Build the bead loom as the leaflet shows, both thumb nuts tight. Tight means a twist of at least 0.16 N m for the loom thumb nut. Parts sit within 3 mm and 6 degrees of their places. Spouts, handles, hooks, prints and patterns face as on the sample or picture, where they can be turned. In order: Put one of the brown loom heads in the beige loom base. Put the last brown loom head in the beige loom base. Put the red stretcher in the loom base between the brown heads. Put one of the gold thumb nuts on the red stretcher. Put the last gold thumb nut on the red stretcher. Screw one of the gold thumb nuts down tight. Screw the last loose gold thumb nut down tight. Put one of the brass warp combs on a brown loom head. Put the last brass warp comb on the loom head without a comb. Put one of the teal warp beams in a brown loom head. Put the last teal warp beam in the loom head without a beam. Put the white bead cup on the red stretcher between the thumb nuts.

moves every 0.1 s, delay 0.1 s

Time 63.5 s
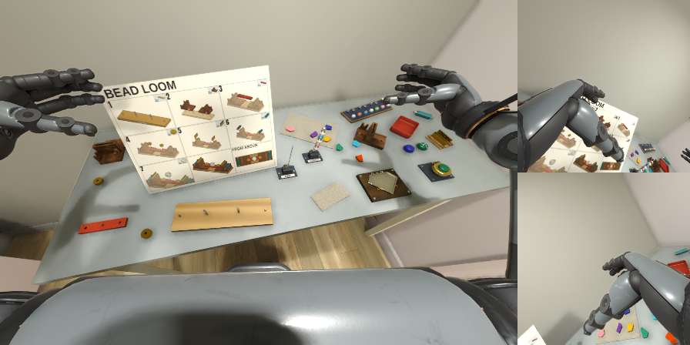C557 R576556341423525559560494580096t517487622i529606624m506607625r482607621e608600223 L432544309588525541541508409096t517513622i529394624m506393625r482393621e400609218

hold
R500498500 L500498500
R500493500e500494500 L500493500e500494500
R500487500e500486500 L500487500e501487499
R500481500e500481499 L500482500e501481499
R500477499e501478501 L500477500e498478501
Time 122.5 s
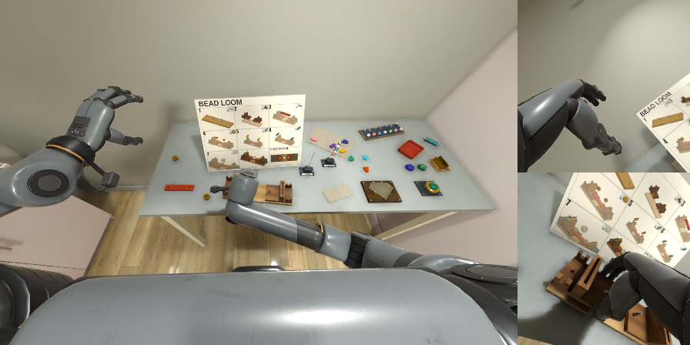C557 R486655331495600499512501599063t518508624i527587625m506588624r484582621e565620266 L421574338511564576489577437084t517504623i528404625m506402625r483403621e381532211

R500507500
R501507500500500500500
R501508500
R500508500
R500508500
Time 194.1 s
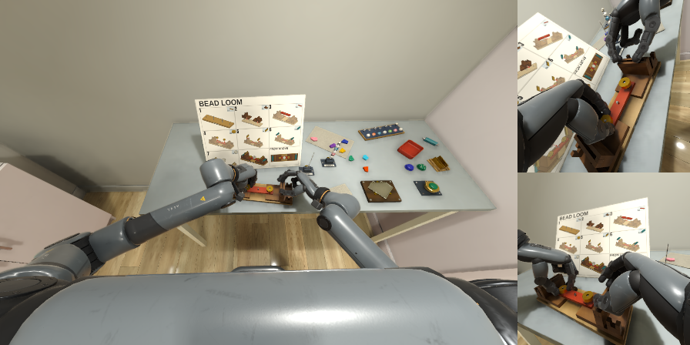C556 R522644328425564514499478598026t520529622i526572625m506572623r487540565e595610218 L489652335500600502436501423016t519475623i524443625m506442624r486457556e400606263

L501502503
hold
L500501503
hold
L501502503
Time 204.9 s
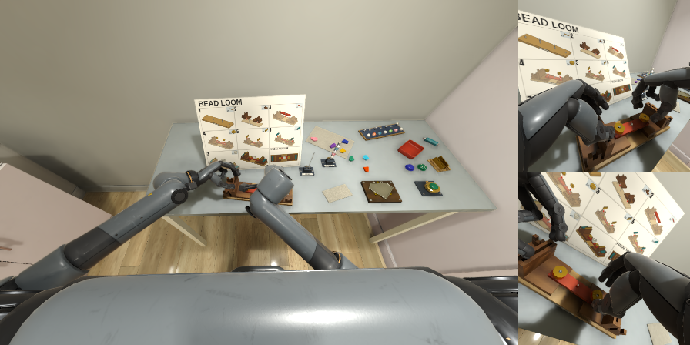C557 R509646330499600501512499599036t517520624i526573625m506573625r487540566e565625242 L475642335573568494476518405034t517478623i526428625m506428624r487460567e386598240

hold
L500499498
L500499497
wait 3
L500503500
L499508499
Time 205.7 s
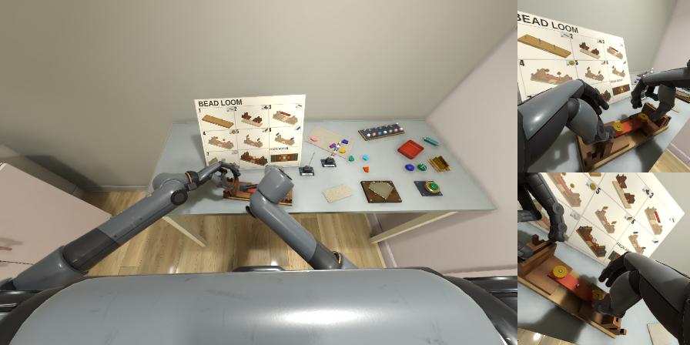C557 R509646330499600501512499599036t517520624i526573625m506573625r487540566e565625242 L475641335573568494476518405034t517478623i526428625m506428624r487460567e386598239

L499512499
L500513499
L500511499500500500500t499501500
Lm500499501
Lt497502501
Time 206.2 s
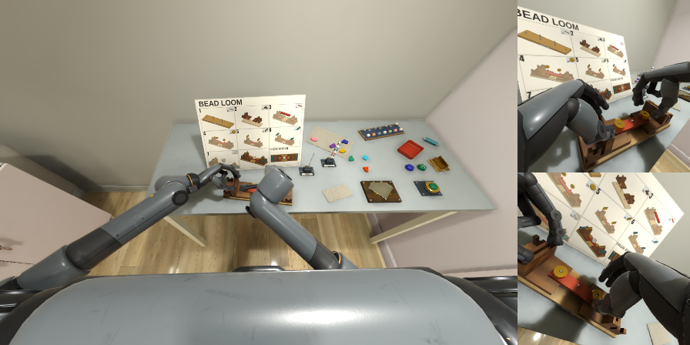C556 R509646330499600501512499599036t517520624i526573625m506573625r487540566e565625243 L475644335574567495476519405033t519477623i526428625m506428624r487460567e387598241

Lt496502501
Lt495503500
R501503501 L500511499t495503500
R501508500 L500513499t494504500
R501512499 L500515499
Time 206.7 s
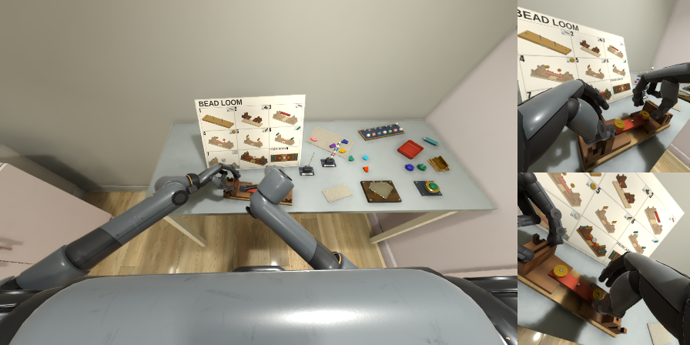C556 R509648330499600501511499599036t517520624i526573625m506573625r487540566e566625242 L475644335574567495476520405032t519477623i526428625m506428624r487460567e386598241

R501513500 L500516499t493504501
R501510502 L500517499m500499502
L500518500t492505500
R501502503 Lt491505500
Lt491505500
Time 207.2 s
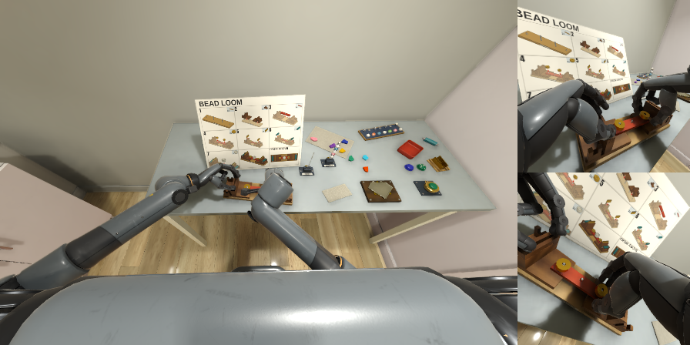C556 R510651330499600501512499599036t517520624i526573625m506573625r487540566e567625241 L475644336574567495476520405032t520477624i526428625m506429624r487460567e386598242

Lt490505500
hold
Lt489505500m500498502
Lt488506500
hold
Lt487506500m500497502
Lt487506499
R499502505 Lt486506499
R499503506 Lm500496502
Lt485506499
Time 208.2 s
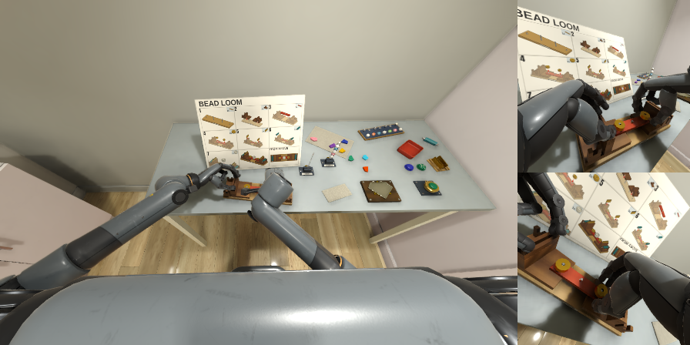C556 R510651330499600501512499599036t517520624i526573625m506573625r487540566e566625242 L475644336575567495476520405033t519478623i526428625m506429624r487460567e386598242

hold
Lt484506499
Lm500495502
Lt483507499
R498501505
R497501507 Lm500495503
R496502508
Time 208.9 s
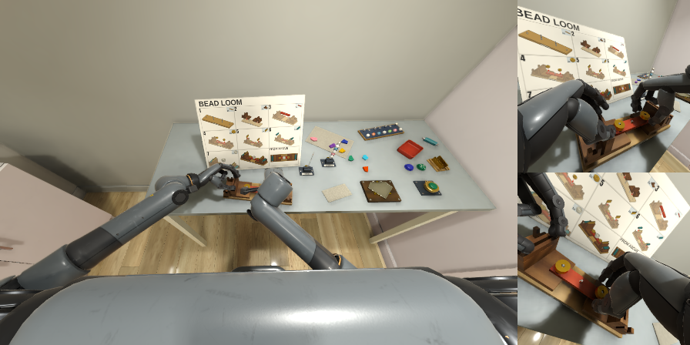C556 R509651331499600501512499599036t517520624i526573625m506573625r487540566e566625243 L475644336575566495477519405033t519477623i526428625m506428624r487460567e386599242

R496502508 Lt483508499
R496502508
R496501508
R497501508e500500507 L500519499t483508499m500494503
R498502509t500502500e502499509 Lt483509499m500494502
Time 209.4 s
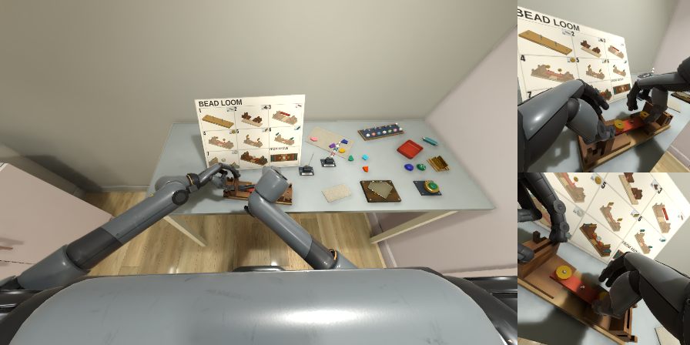C556 R507651334499600501512499599038t517519624i526573625m506573625r487540566e564625246 L475644336575566495477520405033t519478623i526428625m506428625r487460567e387599242

R499502509t500503500e502499509
R499502509e502499509
R499502509t500506500e502499509 Lt482510499
R499502510500501500500t500506499e502498509
R500502510t499507499e502498509 Lt482511499
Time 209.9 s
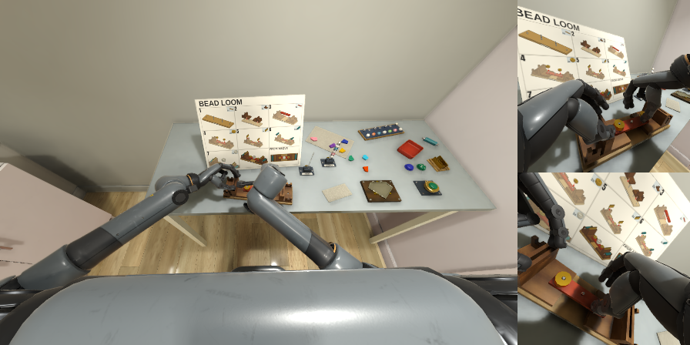C556 R506651337499600502512499599037t518519624i526573625m506573625r487540566e565624250 L475644336575566495477519405033t519477623i526428625m506428625r487460567e387599242

R502502509
R503502509
R504502508 Lt482512499
R505502508t498501500 Lm500495502
R505502508
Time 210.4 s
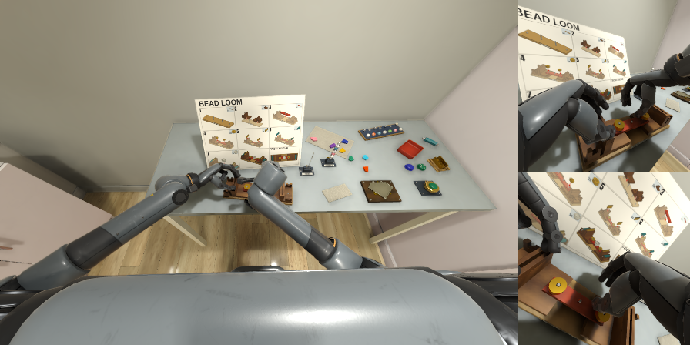C556 R507651340499600502512498599033t519523623i526573625m506573625r487540566e566624252 L475644336575566495476519405033t519477624i526428625m506428625r487460567e387598242

R505503508t497500500 Lt482513499
R505503506t497498500
R506502504t497497500
R506502503
R506502503t497496500 Lt482513498
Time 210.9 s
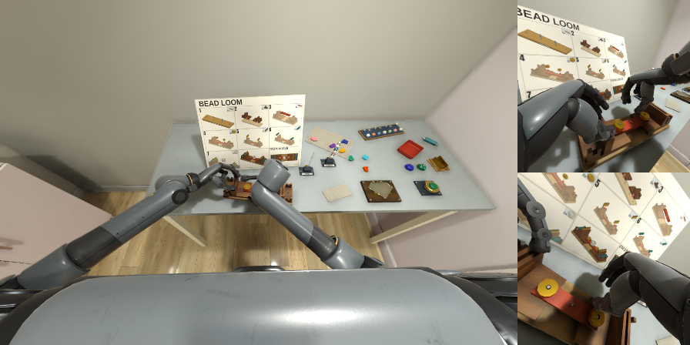C556 R510651341499600502512498599031t517525623i526573625m506573625r487540566e567624252 L475644336575566494476519405033t519478624i526428625m506427625r487460567e387598242

R506503502t497495500
R506503502t497494500 L500518498m500496502
R506503501t498493500
R505502499
R504502497t499494501
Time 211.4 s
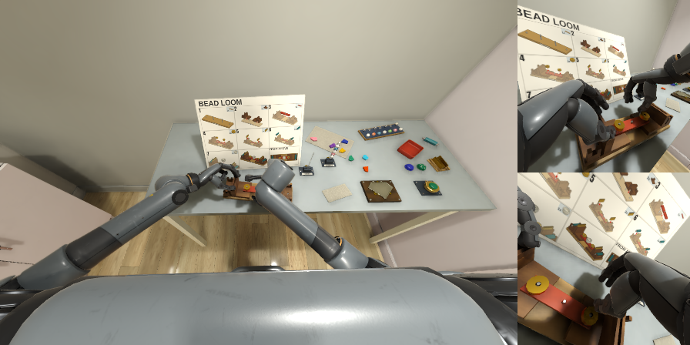C556 R513651341499600502512498599034t515522623i526573625m506573625r487540566e569624251 L475644336575566495476519405034t518478623i526428625m506428625r487460567e386598241

R503502497t500494501
R502502497
R502502496t502494501 Lm500496501
R502502496t502494501
R500502496
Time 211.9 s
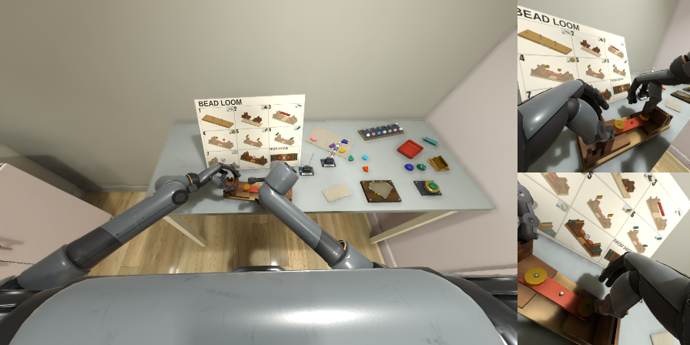C556 R515651339499600502512499599036t515520624i526573625m506573625r487540566e571624248 L475644336575566495476519405034t518478623i526428625m506427625r487460567e386598241

R498502496t502496500 Lm500497501
R497502496 Lt488510500m500498501
R496502496t503497500 Lt496500500i500503499m500502499r500500499
R496502496t503499501 Lt498495499i500504499m500505499r500500497
R496502496t504500501 L499518499t499493499i500504499
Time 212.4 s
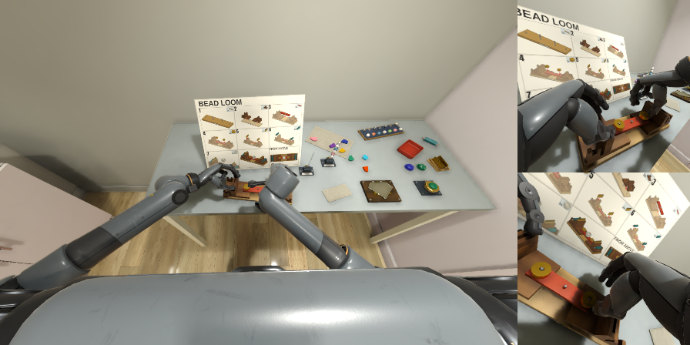C556 R514652336500600502512498599039t515517624i526573625m506573625r487540566e571624246 L475644336574567495476519405031t519476623i526430624m506426624r487460565e386598242

R495502497t504501500 Lt498493499i500503500m500506499r500500497
R493501498t504501500 Lr500500497
R492501500t503502500 L498518498t498500500i500499500m500504501r500500497
R491501500t504503500 L497519498t498503500m500503501r500500497
R491501500t504505500 Lt498504501i500497500m500502501r500499498
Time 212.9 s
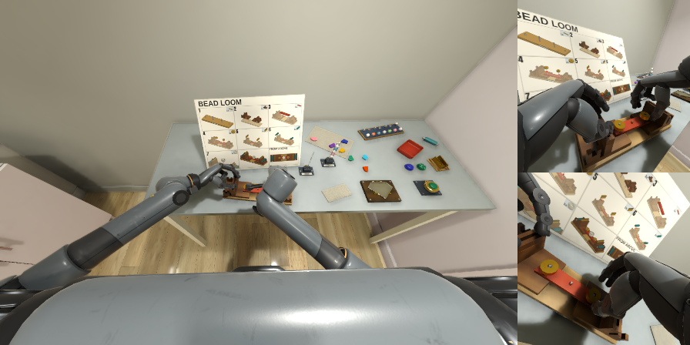C556 R512652334500600501512499599040t516516624i526573625m506573625r487540566e570624246 L475645336575567497476522405023t519470622i525432624m506428622r487460561e386599242

R492501501 Lt498505502m500501502
R492501503t503507499 L497520498t498506502r500499501
R493501505t502507499 Li500499501r500500503
R493501506t502507499 Lt497507501
R493501507t501508499 Li500499500r500501503
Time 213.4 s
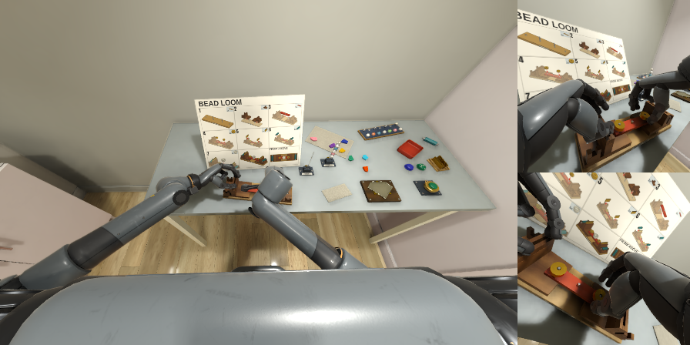C556 R509652333499600501512499599040t518517624i526573625m506573625r487540566e568624247 L475645337575566497476523406025t520470623i526429625m506428622r487459562e386599242

R494501508t501509499 Lm500500502
R494501508t500510499 Lr500500502
R495501508
R497501509t498509498e500499507 Lt497507501r500500501
R499501510
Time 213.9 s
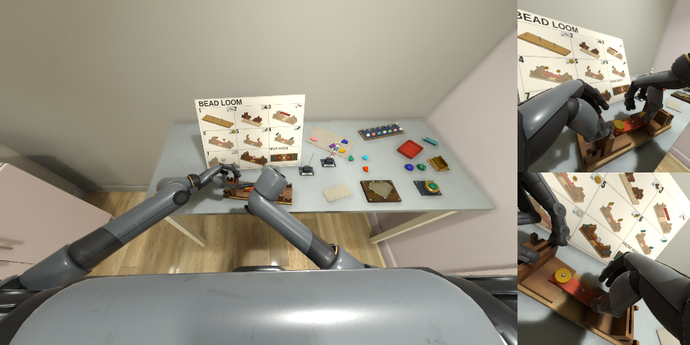C556 R506652335499600501512499599035t520522624i526573625m506573625r487540566e566624249 L476645336575566497476523406026t520471623i526429624m506428622r487459565e387599242

R500501510t496506499 L497520498
R501501509
R501501509t495503500
R501501509t495500500 Lr500500501
R502501509t495498500
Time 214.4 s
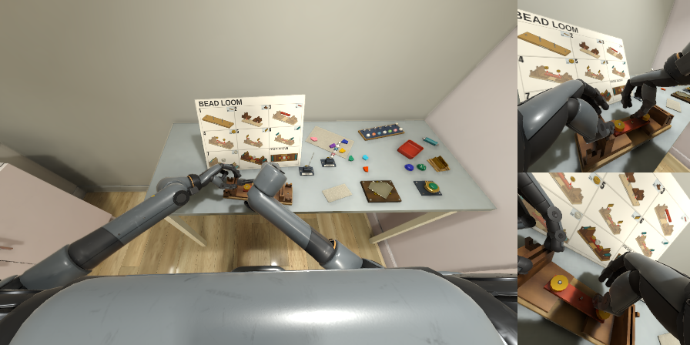C556 R506652339499600501512499599029t518527623i526573625m506573625r487540566e566624252 L476645336575566497476523406026t520471623i526429624m506428622r487459565e387599242

R504502507t496497500
R505502506t496496500
R505502505t497495500
R505502505t497493500
R505503505t497492501
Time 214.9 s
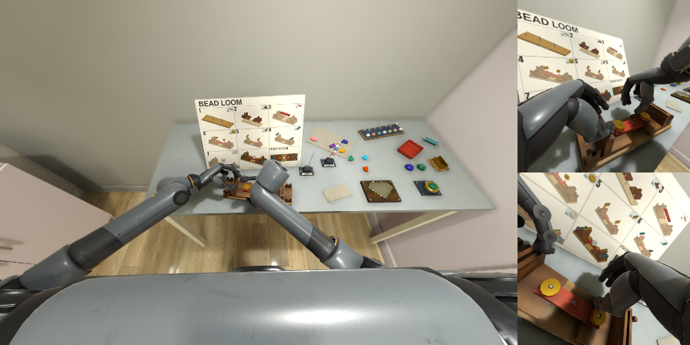C556 R509652341499600502513498599031t516525623i526573625m506573625r487540566e566624252 L476645336575566497476523406027t520472623i526429624m506428622r487459566e387599242

R505503505t497492501
R505503502t498492501
R505503500
R505503499t499493501
R505503499t499492501
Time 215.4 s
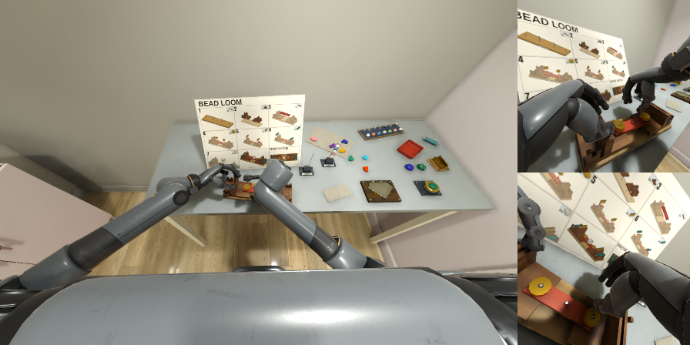C556 R511652341499600502512498599033t516523623i526573625m506573625r487540566e568624252 L475645336575566497476523406027t520472623i526429624m506429622r487459566e387599242

R505503498
R504503498t499492500
R502502497t500492500
R500502496
R500502496t502494501
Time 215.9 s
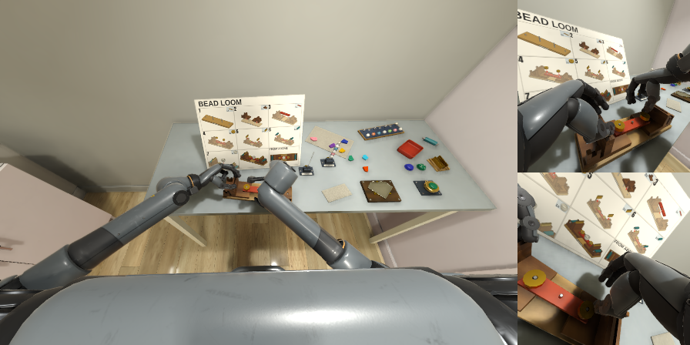C556 R514652339499600502512499599037t514519623i526573625m506573625r487540566e570624249 L475645336575566497476523406027t520472623i526429624m506429622r487459566e386599242

R499502496
R499502496t503496500
R499502496t503498500
R498502496t503499500
R496501497t503500500
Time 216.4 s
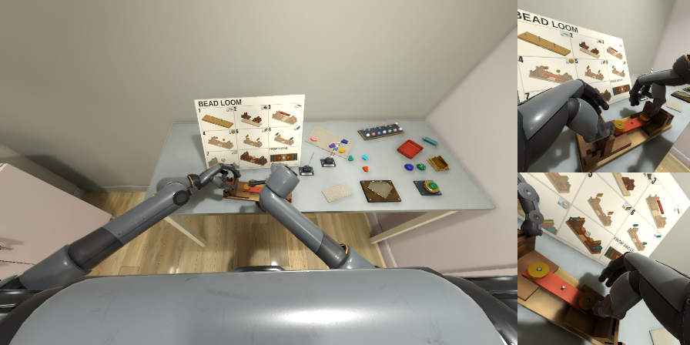C556 R515652337499600502512498599040t516516624i526573625m506573625r487540566e571624247 L475645336575566497476523406027t520472623i526429624m506429622r487459566e386599242

R494501497t502501500
R494502498t502502500
R494502498
R494501498t503503500
R493501499t503504500
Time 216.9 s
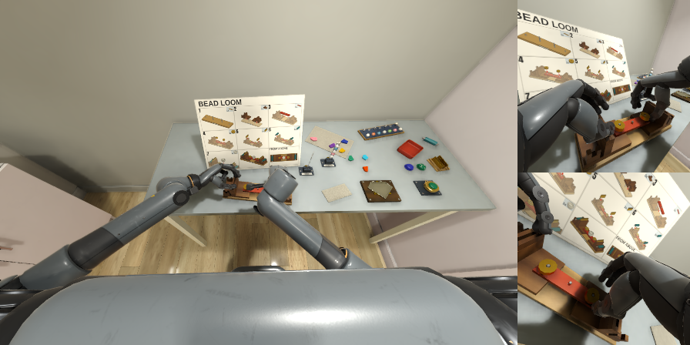C556 R513652334499600502512499599039t516517624i526573625m506573625r487540566e570624245 L475645336575566497476523406027t520472623i526429624m506429622r487459566e386599242

R493501502
R492502503t504505500
R492502504
R492501504t504507500
R493501505
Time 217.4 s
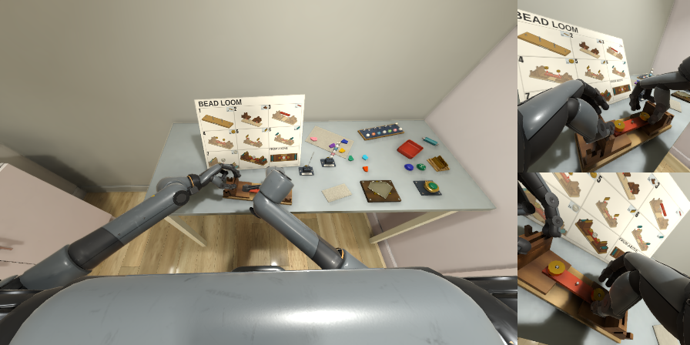C556 R510652333499600501512499599040t518517624i526573625m506573625r487540566e568624246 L475645337575566497476523406027t520472623i526429624m506428622r487459566e386599242

R493501506t502508499
R494501507t501509499
R496501509t500509499
R497501510t499509499
R497501510
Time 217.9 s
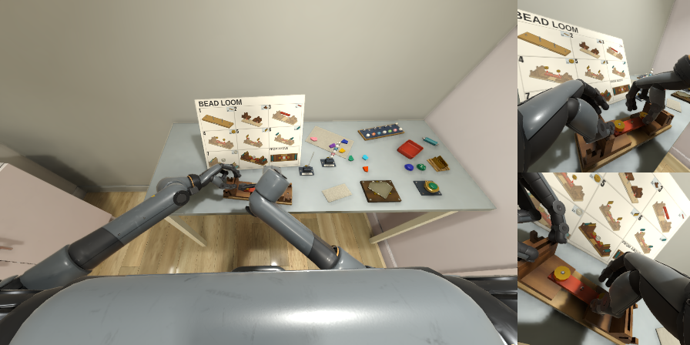C556 R507652334499600501512499599037t520519624i526573625m506573625r487540566e567624247 L476645336575566497476523406027t520472623i526429624m506428622r487459566e387599242

R498501509t498508499
R498501509t497507499e500499508
R500501510t496506499
R502502510t496504499
R503502509t496502499
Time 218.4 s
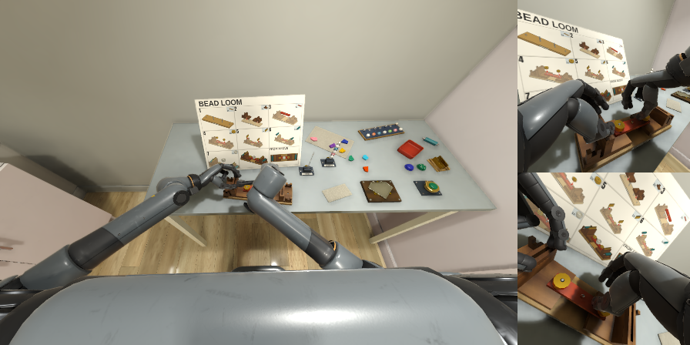C556 R506652337499600501512499599031t519525624i526573625m506573625r487540566e566624250 L476645336575566497476523406027t520472623i526429624m506428622r487459566e387599242

R503501509t496500499
R504501509t495499499
R504502509t495497500
R504502507t496496500
R505502505t497495501
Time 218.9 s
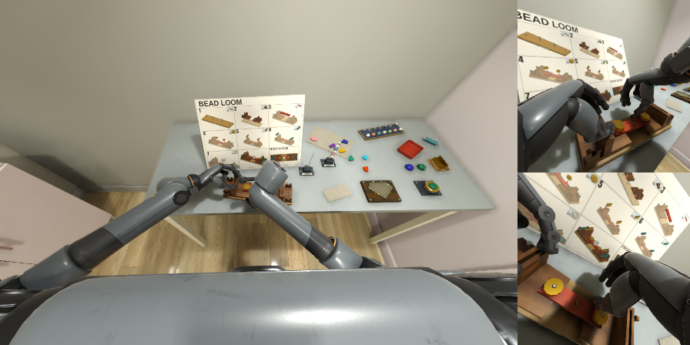C556 R508652340499600502512499599030t516526622i526573625m506573625r487540566e566624252 L476645336575566497476523406027t520472623i526429624m506428622r487459566e387599242

R506502504t498494501
R506503504t498493501
R506503504t498493501
R507503503t498492501
R506503502t499492500
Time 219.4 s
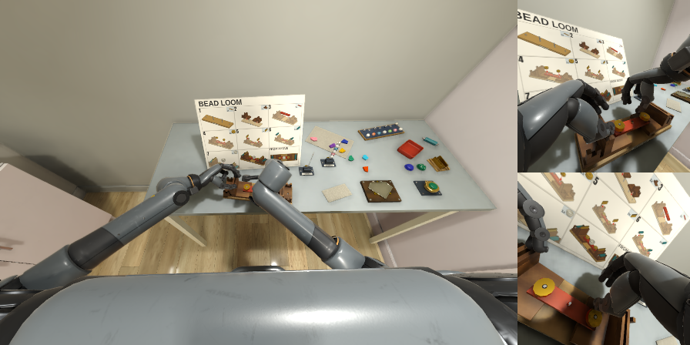C556 R510652342499600502512498599033t516524623i526573625m506573625r487540566e567624252 L476645336575566497476523406027t520472623i526429624m506428622r487459566e387599242

R505503500t499492500
R505503498
R504503497t499492501
R504503497t500491501
R503503497t500490501
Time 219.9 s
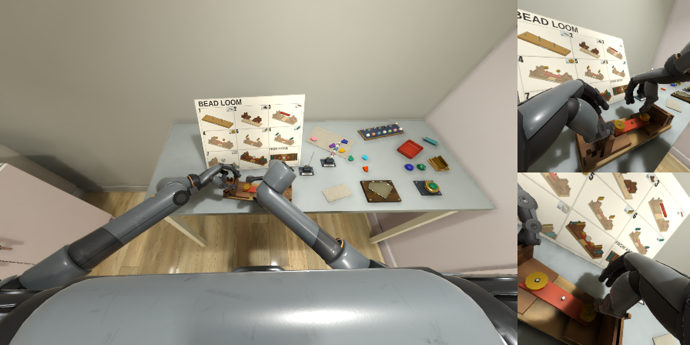C556 R513652340499600502512498599034t515522623i526573625m506573625r487540566e569624250 L475645336575566497476523406027t520472623i526429624m506429622r487459566e386599242

R502503497t501491501
R500503497t502492501
R499502497t503494501
R498502496t503497500
R498502496
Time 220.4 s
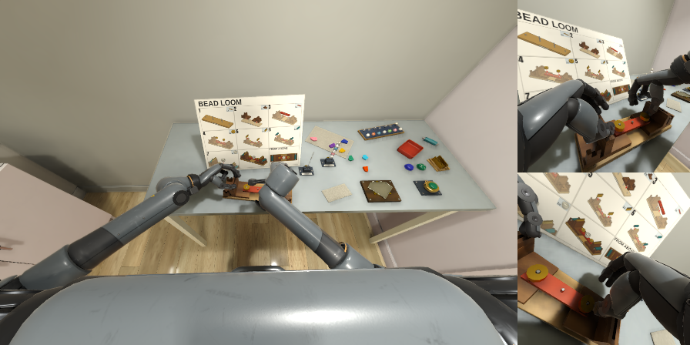C556 R514652337499600502512499599040t515516624i526573625m506573625r487540566e570624247 L475645336575566497476523406027t520472623i526429624m506429622r487459566e386599242

R497502496t504500500
R497502496t504501500
R496501497t504502500
R495501499t503503500
R494502500
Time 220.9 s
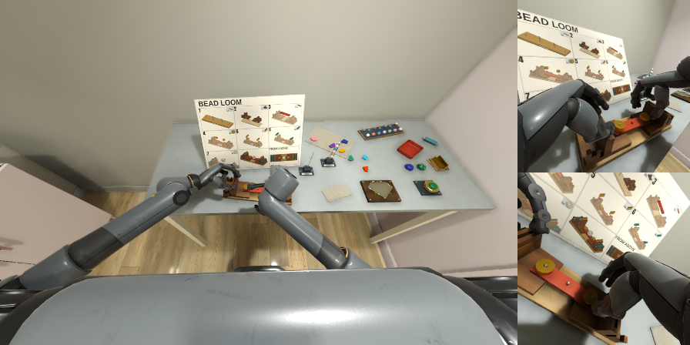C556 R514652335499600502512499599040t517516624i526573625m506573625r487540566e571624245 L475645336575566497476523406027t520472623i526429624m506428622r487459566e386599242

R493502500t503504500
R492501500t503505500
R492501501t503506500
R493502502t503506500
R493502504t503507500
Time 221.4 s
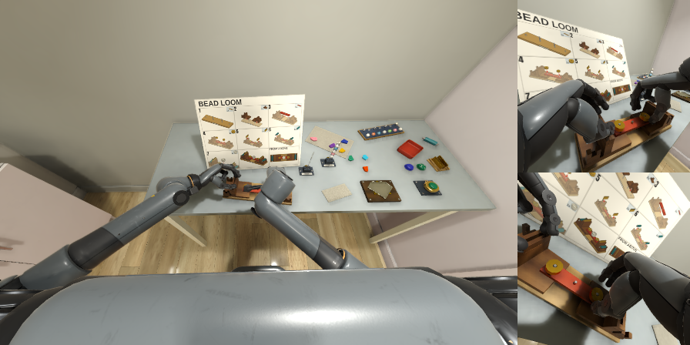C556 R511652333499600501512499599039t517517624i526573625m506573625r487540566e569624245 L475645337575566497476523406027t520472623i526429624m506428622r487459566e386599242

R493501506t502508500
R493501507
R494501507t501509499
R494501507t501510499
R495502508
